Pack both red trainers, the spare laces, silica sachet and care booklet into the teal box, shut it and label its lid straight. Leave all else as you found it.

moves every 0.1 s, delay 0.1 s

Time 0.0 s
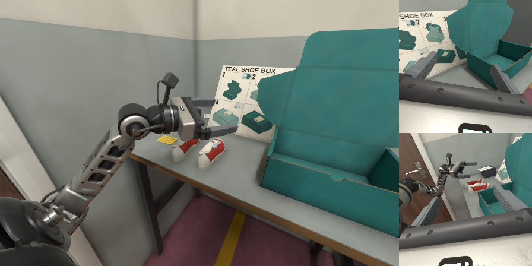C528 R573523287424507564564498576110e604581215 L517534348591507540537527411110e420583309 E537528

hold
L503495501498500503500
L508488504496501507500
L511482505494501510500e502457536
L510481505492500512500e503449536
L509481504491500512500e512455532
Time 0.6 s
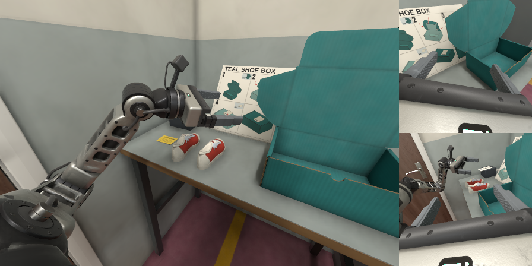C528 R573523287424507564565498576110e604581215 L520529350590520538533525409110e421573318 E537528

L507483500490500514500e528466530
L503485491488500518500e536466529
L496491478487501521500e532464524
L485502465487501522500
L477512456488501520500e500471505
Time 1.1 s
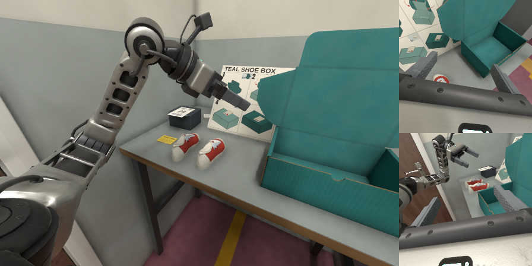C528 R573523287424507564565498576110e604580215 L521522344578554530527514405110e434552334 E537528

L473519452489501518500e485473498
L471524452489500516500e478478494
L472525454490500514500e477482492
L476522459492501511500
L482517469494501508500
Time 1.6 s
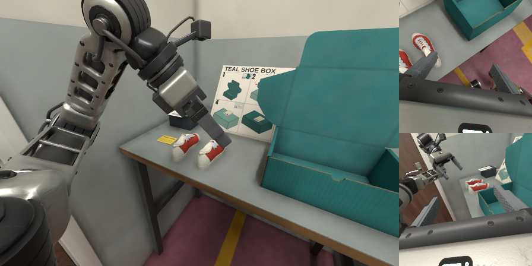C528 R573523287424507564564498576110e604581215 L507533320558580517524503403110e428539333 E537528

L489511481496501505500
L495504492
hold
L500500500500500501500
hold
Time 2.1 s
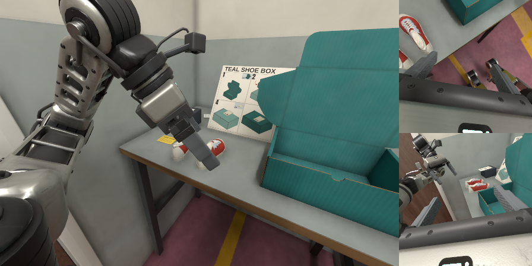C528 R573523287424507564564498576110e604581215 L503537313553584513523500403110e425538332 E537528

hold
R500499500 L500499500
R500495500e500495500 L500495500e499495499
R500488500e500488500 L500489500e498488499
R500482500e500482500 L500482500e499482499
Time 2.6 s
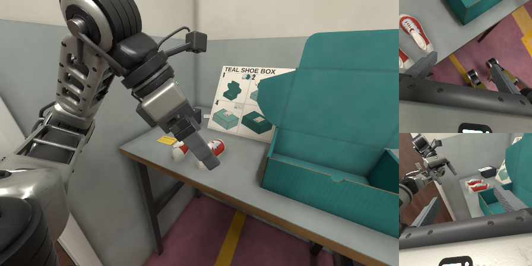C528 R573523287424507564564498576110e604581215 L503537313553584513523500403110e426538332 E537528

R500477500e501478501 L500477500e501479501
R500474500e502476502 L500474500e504477502
R500476500e501477501 L500476500e502479501
R500478500e500478500 L501478500e501479500
R500479500e500479499 L501479499e499479500
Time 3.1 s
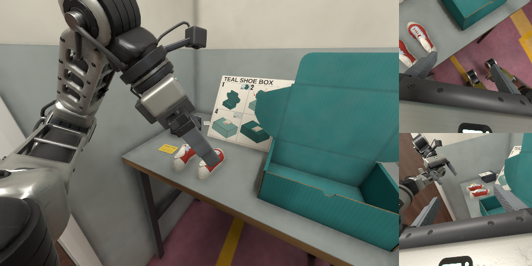C528 R573521287424507564564498576110e605580216 L503535313553584513523500403110e427538333 E537528

R500479500e500479500 L500479499e500479500
R500479500e500479500 L500479500e499480500
R500479500e500479500 L500479500e499479500
R500479500e500480500 L500479500e499480500
R500480500e500480500 L500480500e499481500
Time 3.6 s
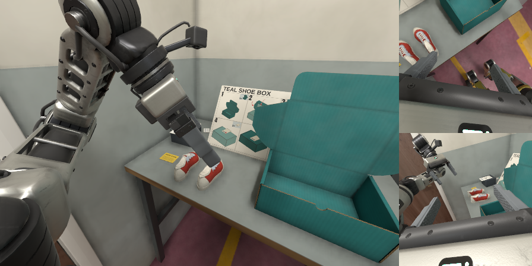C528 R573521287424507564564498576110e605580216 L503535313553584513523500403110e427538333 E537528

R500481500e499481499 L500481500e499481500
R500480500e499480499 L500480500e499480499
R500478500e500478500 L500478500e499479500
R500480500e500479499 L500479500e499479499
R500485500e498483498 L500484500e496482498
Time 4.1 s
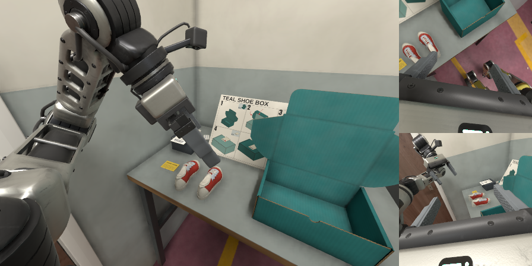C528 R573521287424507564564498576110e605581216 L503535313553584513523500403110e427538333 E537528

R500491500e497489498 L500491500e495488498
Le498495499
hold
hold
hold
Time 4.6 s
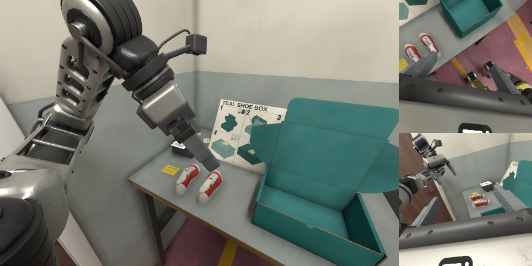C528 R573523287424507564565498576110e604581215 L503537313553584513523500403110e425538332 E537528

hold
E495505
E474522
E447546
E427563
E428563
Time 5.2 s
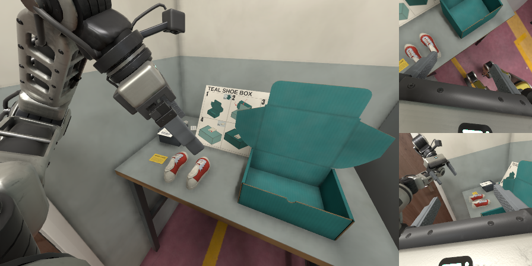C532 R568522293419507558558498582110e605579224 L496536313551584517532500405110e417536326 E532532

E450544
hold
hold
hold
hold
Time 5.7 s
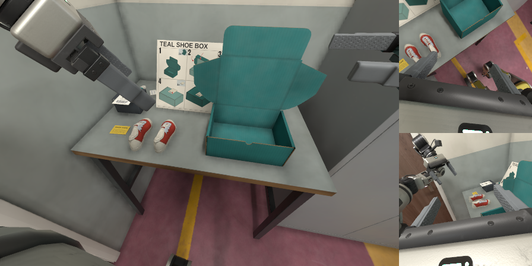C545 R549517311407507535535498594110e603575254 L474531312545584530555500416110e395532303 E517545

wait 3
Le506507506
Le512511511
Le516515514
Le514513512
hold
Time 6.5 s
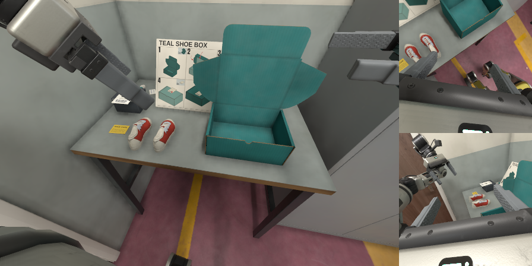C545 R549517311406507535535498594110e603575254 L474531312545584530555500416110e399535307 E517545

hold
hold
R506509496498502498500 L500499492498506500500e497497497
R512521491495505495500 L500498483495512501500e491494494
R520533486492509492500 L500497472492518502500e490490493
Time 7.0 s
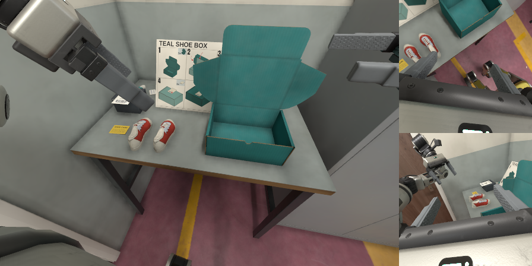C545 R550519310407508536536499593110e603575252 L474531310546584527552499415110e401537308 E517545

R526541482490511490500 L499496465489522502500e489489492
R531546479489513488500 L498495462488525502500e493490495
R533546477488514487500 L496494462487526502500
R535542475486515487500 L493493463487526501500
R537536474486515486500 L491491464488526501500
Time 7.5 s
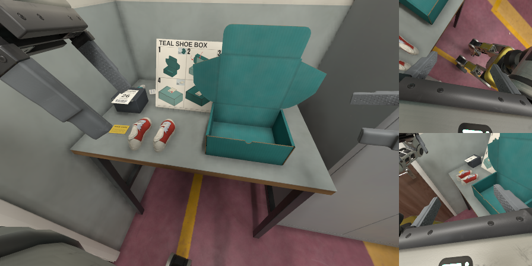C545 R564540301420533551555506583110e610578228 L473528293547588492515483403110e398532306 E517545

R538527472486516485500e506490461 L488490465488526501500
R539519472485516485500e506487470 L486489467488526500500
R540509472485516486500 L483487470488526499500
R540501471485516486500e515472475 L480486472489527499500
R539494471486516486500e517465475 L477485475489527498500
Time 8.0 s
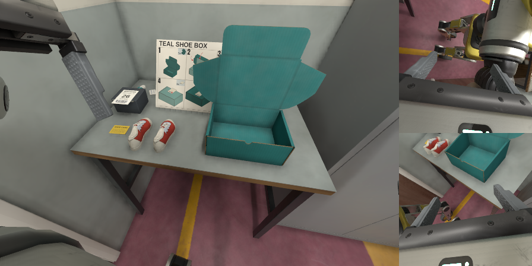C545 R585553286449564557579508561110e614574208 L467523274533582453469462413110e403534310 E517545

R536489473487514487500e516460476 L475484479488526498468
R528489479490511490500e511465481 L473483482488526497500
R519491486493508493500e507475488 L472484485488526497500
R510495493496504496500e504487495 L471484489489526496500
L469484492488526496500
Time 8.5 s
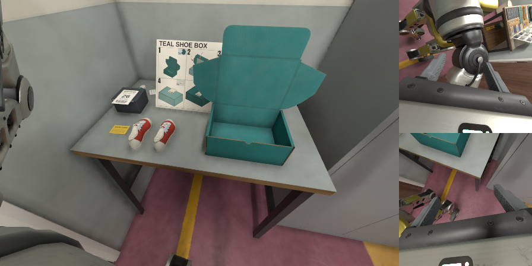C545 R601549273477583551592501540110e621557197 L453515263507568427432450447078e409537314 E517545

L468484496488526496500
L467486499488526495500
L468487502488525494500e521514508
L468488506488525494500e539520513
L468490510488526494500e552524514
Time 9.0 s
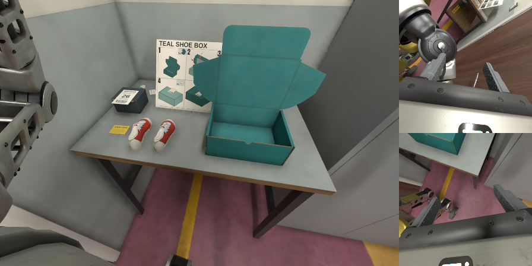C545 R602548273479584550592500539110e621555197 L436507261475552418413452496078e417542318 E517545

L469492514488526494500e555521510
L469494517488525494500e558519506
L470496519488525494500e552515502
L472498522487525493500e547513498
L473501524487525493500e543510495
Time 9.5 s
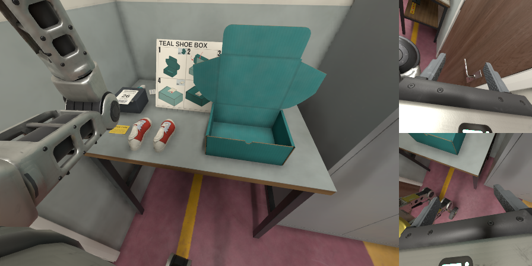C545 R602548273479584550592500539110e621555197 L419502269444539427418467546078e445552322 E517545

L475504527488525493500e535510494
L478506530488525493500
L480509532488525493500
L481512533488525493500
L484514534488525493500
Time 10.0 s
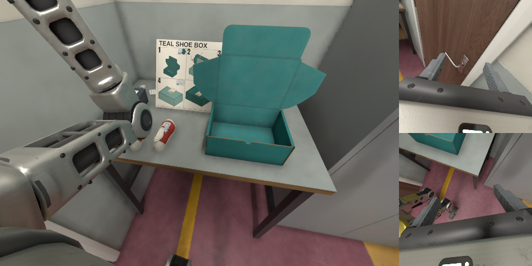C545 R602548273479584550592500539110e621555197 L406505284420535451445492583078e462557319 E517545

L488517535488524492500
L491520536488524492500
L493522537488525492500
L497525537489526492500e515510489
L500528537489525492500e510513489
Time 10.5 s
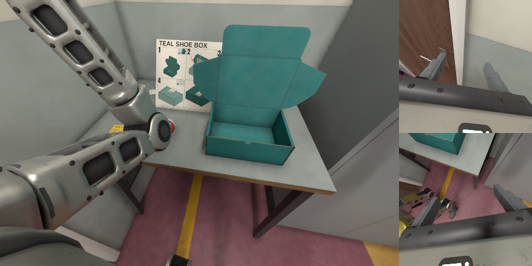C545 R602548273479584550592500539110e621555197 L399515303410539482488518598078e473561314 E517545

L503530536489525492500e511512489
L507532536489526492500
L511533534490526492500
L514535533491525492500e514509486
L517537531491525491500e502515488
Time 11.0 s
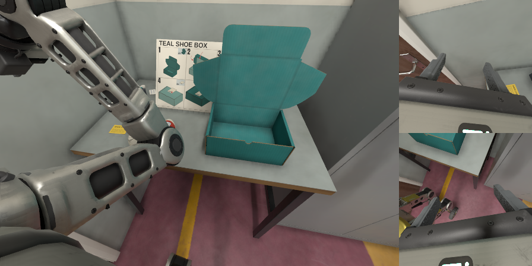C545 R602548273479584550592500539110e621555197 L402531323416552514537536586078e480567307 E517545

R500500500 L520538529491526491500e501516487
L524539526492526491500
L528540524493526491500e507514483
L531539522494527491500e501517484
L532539519494527490500e501516484
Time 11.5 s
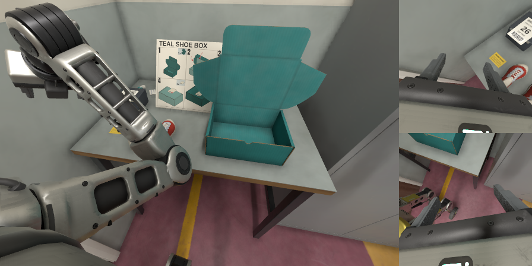C545 R602548273479584550592500539110e621556197 L412550337436567538573538556078e483575299 E517545

L535539516495526489500e499517482
L537539514495526489500e501515481
L537538512496526490500e499515481
L537535510496524490500e497515482
L530527507497519492500e499510487
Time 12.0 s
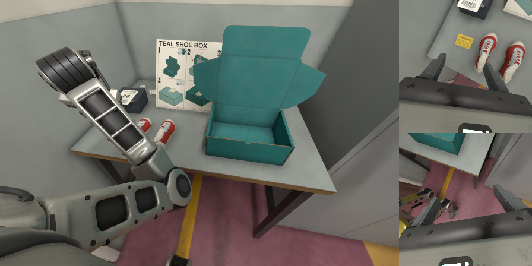C545 R602548273479584550592500539110e621556197 L432573347476581554597525506078e483583289 E517545

L521518504498514494500
L511510502
L503503501500502499500
L500500500
hold
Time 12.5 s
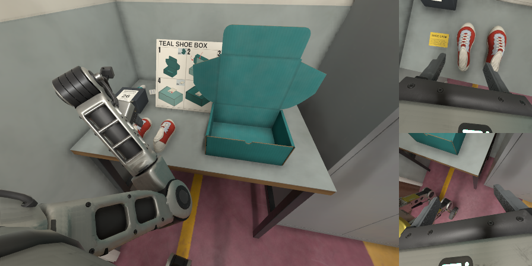C545 R602548273479584550592500539110e621555197 L442581349495584555597516484078e484586285 E517545

L500501501499499500500
L501506507496497501500
L501513513493494501500
L500525519492493501500
L499534523493493501500
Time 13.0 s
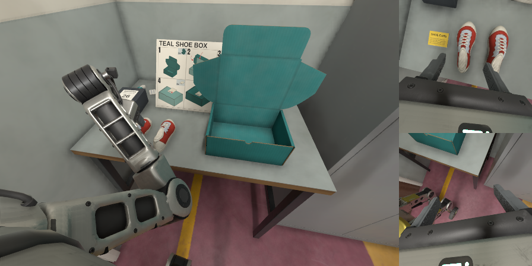C545 R602548273479584550592500539110e621555197 L442584351493586550598516488078e484585286 E517545

L497536522
L496533517
L496526512
L497518508
L499509505
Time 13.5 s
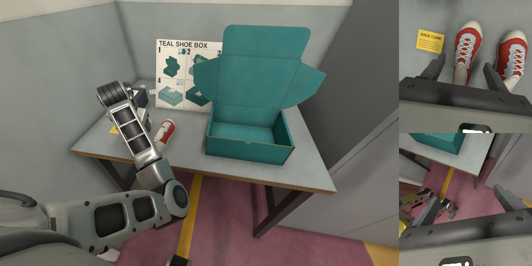C545 R602548273479584550592500539110e621555197 L441601361489590543598516493078e482587285 E517545

L500503502500500500500
hold
L500500499500500500460
L500500499500500500460
L500500500500500500460
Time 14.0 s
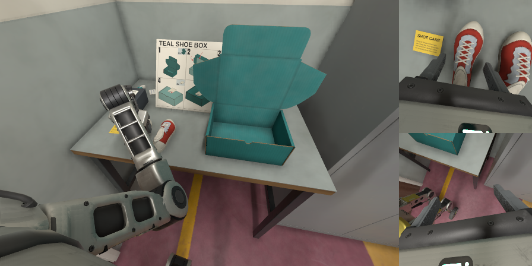C545 R602548273479584550592500539110e621555197 L440603363489589543598516493069e481587285 E517545

L501501500500500500489
L500501500
hold
hold
L500501500500500500532
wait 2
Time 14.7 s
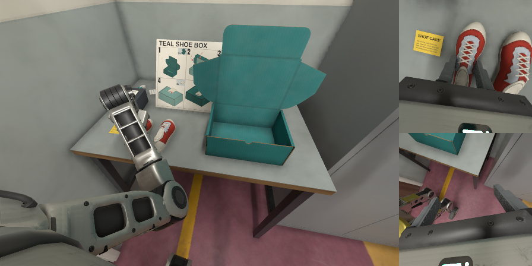C545 R602548273479584550592500539110e621555197 L440603363489589544599516493043e481587285 E517545

hold
L501493498
L501481496
L500466493500498501508
L498454491501495503500e501490514
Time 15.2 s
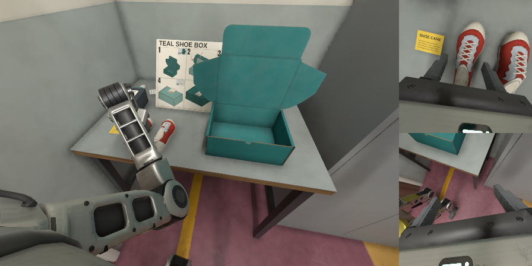C545 R602548273479584550592500539110e621555197 L441600362489589544599516493070e482587286 E517545

L491450491503489509500
L482452491506480516500
L476454490508474521500e492503502
L476457486510472523500e483511500
L478461480511473524500e484513496
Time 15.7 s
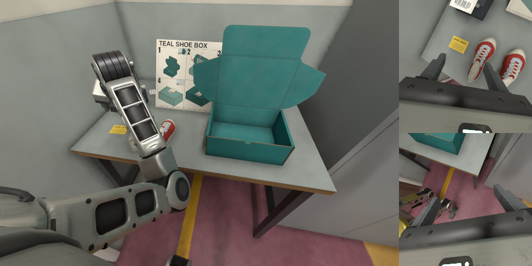C545 R602549273479584550592500539110e621555197 L434575357459580543591535521078e481584290 E517545

L480463475511474524500e487512492
L483465469511475525500e486512490
L485467464510476527500e486514487
L488469459509476528500e488515484
L490471456508476528500
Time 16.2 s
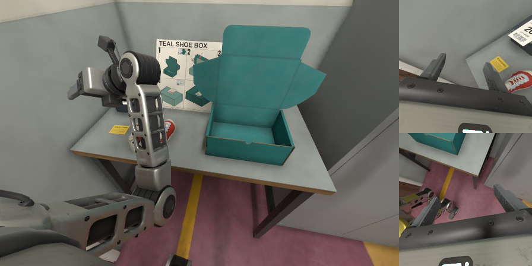C545 R602548273479584550592500539110e621555197 L424555342413542525547559565078e474591286 E517545

L494474453506476528500
L498476451504475528500e479513484
L503478450502474527500e482512483
L507480451501473527500e490510481
L511482453499472526500e488509482
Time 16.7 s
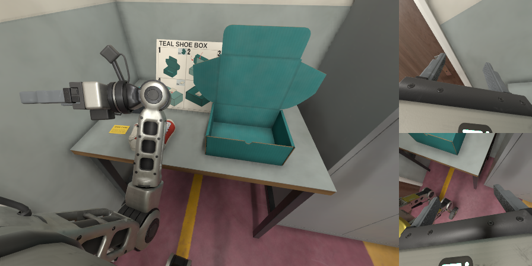C545 R602548273479584550592500539110e621555197 L423541317402492484482559579078e464598277 E517545

L516485457497472525500e481508485
L521488462497471525500
L524490467497470524500
L527493473497469523500
L530496479497469522500
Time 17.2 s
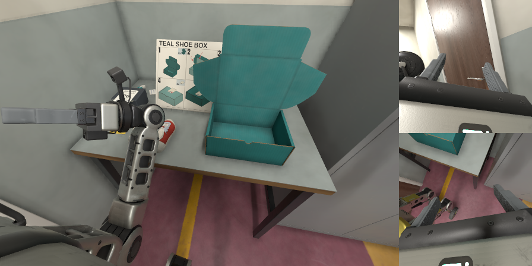C545 R602548273479584550592500539110e621555197 L432533295435450442424538553078e455602269 E517545

L532500486497468521500
L533503493498468520500
L532506500499468520500e476499497
L532509506500468520500e475498498
L531511512501468519500e479498500
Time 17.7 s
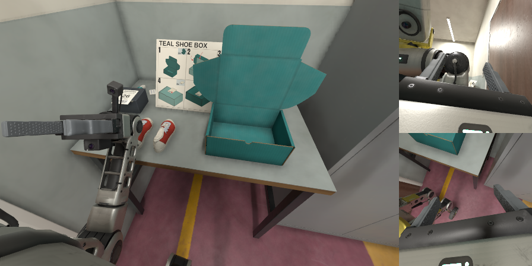C545 R602548273479584550592500539110e621555197 L448533289492434425400507505078e444603266 E517545

L530514518502468519500
L529515524504468520500
L527517529506469521500e479495508
L526518533508471522500e468491509
L527519534510473524500e464487510
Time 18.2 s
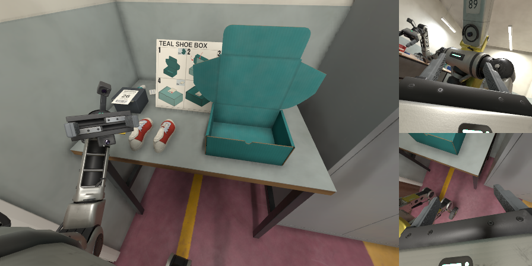C545 R602548273479584550592500539110e621555197 L465541299562449440423472443078e433601268 E517545

L527521534510476526500e470486512
L527523533510479529500
L524525531509481531500
L520527528507483533500
L515529526504484533500
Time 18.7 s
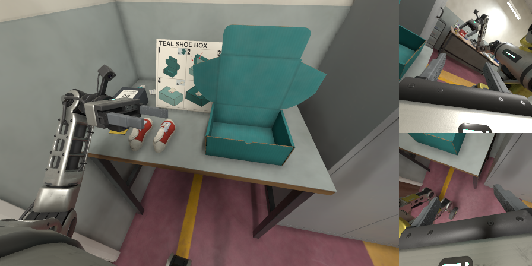C545 R602548273479584550592500539110e621555197 L479553317595499470472459413078e418594275 E517545

L508530524502483533500e478480515
L500531523500481533500e479480512
L493531522499479532500
L485529522499477530500
L478527522499475528500
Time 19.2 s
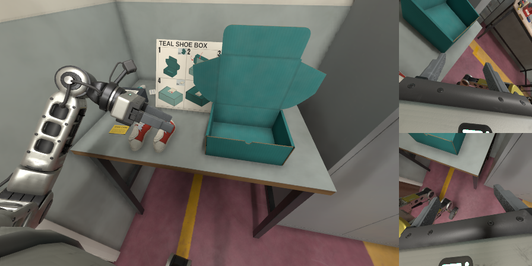C545 R602548273479584550592500539110e621555197 L481569331583556501527461412078e406583282 E517545

L472523521500473525500
L466519520501472523500e488485503
L462514519503470521500e490488502
L459509518505468519500e490488501
L457505516506468517500e491489500
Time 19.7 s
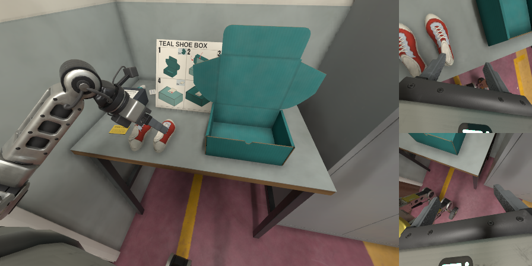C545 R602548273479584550592500539110e621555197 L466580342540585533579486440078e398573284 E517545

L456501514507468515500e488484501
L461500511508472513500e485477502
L471499508506479510500e487477504
L482499504504487506500e492484502
L492499502
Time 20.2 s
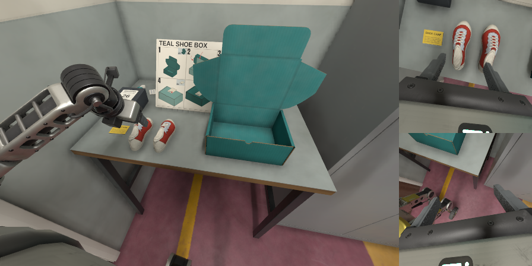C545 R602548273479584550592500539110e621555197 L446581348497585553598512485078e391564285 E517545

hold
hold
L500510505
L499520511500502500500
L499530518
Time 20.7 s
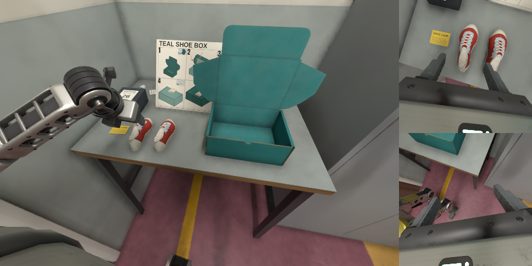C545 R602549273479584550592500539110e621556197 L443583350490583554598516493078e391563285 E517545

L498534522500502500500
L498534522
L498529519
L499522514
L499515510
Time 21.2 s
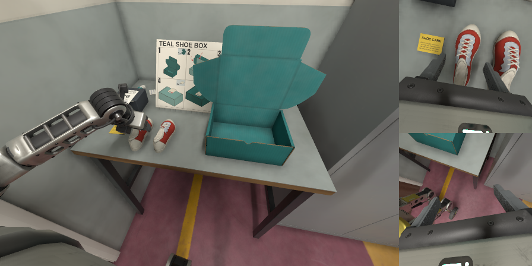C545 R602549273479584550592500539110e621556197 L442599360492584554598516490078e393568284 E517545

L499508505
hold
hold
L500499500500500500460
L500500500500500500460
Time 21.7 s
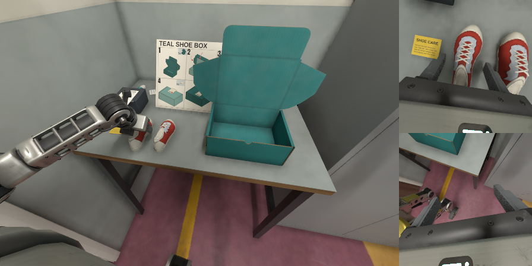C545 R602549273479584550592500539110e621556197 L441604363492584554598516490078e394570284 E517545

L500500500500500500465
hold
hold
hold
L502488500500501500500
L505474500500503500500
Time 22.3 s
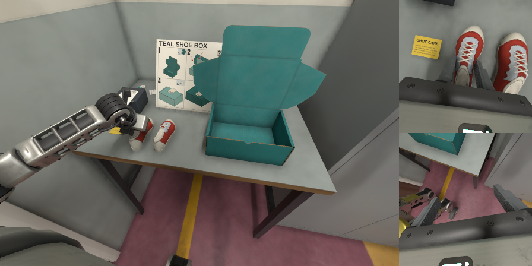C545 R602549273479584550592500539110e621556197 L441603363492583554598516490038e394570284 E517545

L518460501501509501500
L532455501502516501500
L543455501503522502500
L548457501503526502500
L554462500503527502500
